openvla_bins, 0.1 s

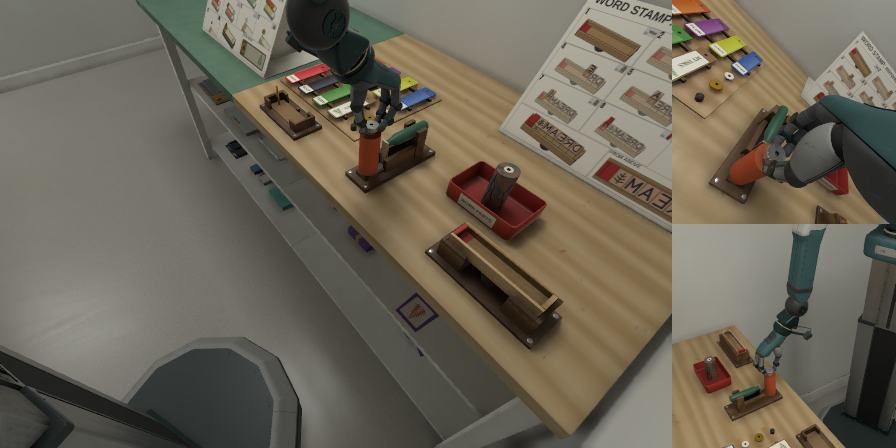R 66 -179 621, 0 63 78, 84 -43 34, 19, tips 17 29 125, 23 65 126, 5 61 125. Base. Camera 502, -1 -63 -78

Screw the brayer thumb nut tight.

128 128 128 128 128 128 8 128 128 128 128 128 128 128 128 128 128 128 128
